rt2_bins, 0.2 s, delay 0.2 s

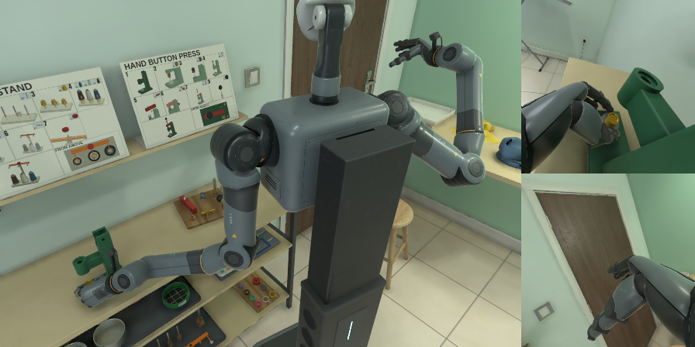R 315 -502 637, 78 46 -42, 59 -75 29, 96, tips 17 -13 122, 29 106 123, 6 107 125, -18 107 121. L 338 650 39, 82 15 -56, 30 -94 18, 19, tips 17 -22 124, 26 -71 125, 6 -44 74, -13 -41 65. Base. Camera -571 483 946, 75 -38 -54, -46 -89 -1

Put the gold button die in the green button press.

0 128 128 128 128 128 128 0 128 128 128 128 128 128 128 128 128 128 128 128 119 126 139 128 128 128 206 128 127 128 128 128 128 128 128 128 128 128 128 128 128 128
